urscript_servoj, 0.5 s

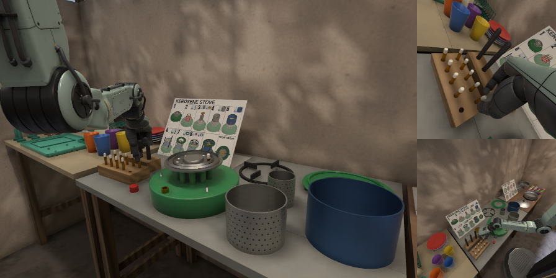R joints -46 5 90 2 -58 -4, 436 401 90, -1 0 -100, 66 75 0, 9, tips 20 36 149, 21 75 151, 8 52 90, -14 48 80. Torso joints 778. Base. Camera 51 -386 357, 67 70 -25, 72 -69 -3
servoj([-0.7947, 0.0842, 1.5656, 0.0431, -1.0094, -0.0635])
rq_move(235)
set_thumb([0.020, 0.036, 0.149])
set_index([0.021, 0.075, 0.151])
set_middle([0.008, 0.052, 0.090])
set_ring([-0.014, 0.048, 0.080])
set_torso([0.778])
set_base([0.000, 0.000, 0.0000])

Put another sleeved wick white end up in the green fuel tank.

servoj([-0.7959, 0.0825, 1.5541, 0.0420, -0.9930, -0.0624])
rq_move(255)
set_thumb([0.020, 0.045, 0.149])
set_index([0.023, 0.062, 0.151])
